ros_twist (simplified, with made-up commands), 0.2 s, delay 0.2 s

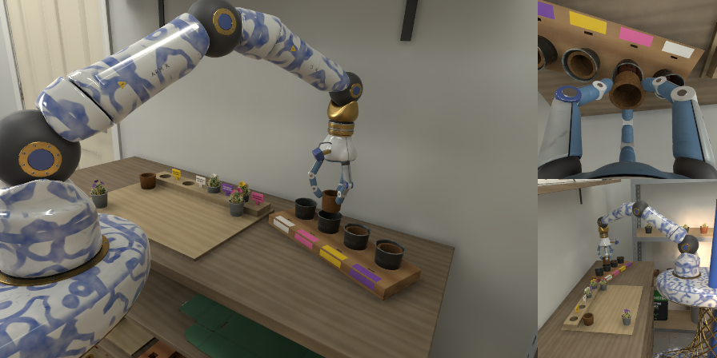R 596 -248 127, -1 0 -100, 61 79 -1, 46, tips 0 -31 146, 27 15 147, -26 16 147. Base. Camera -167 -523 435, 81 49 -33, 53 -84 5

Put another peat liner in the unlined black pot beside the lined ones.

twist: {linear: {x: -0.002, y: 0.004, z: -0.032}, angular: {x: 0.00, y: 0.00, z: 0.00}}
gripper: {position: 0.032}
thumb: {thumb_x: 0.000, thumb_y: 0.000, thumb_z: 0.000}
index: {index_x: 0.000, index_y: 0.000, index_z: 0.000}
middle: {middle_x: 0.000, middle_y: 0.000, middle_z: 0.000}
cmd_vel: {linear: {x: 0.000, y: 0.000}, angular: {z: 0.00}}
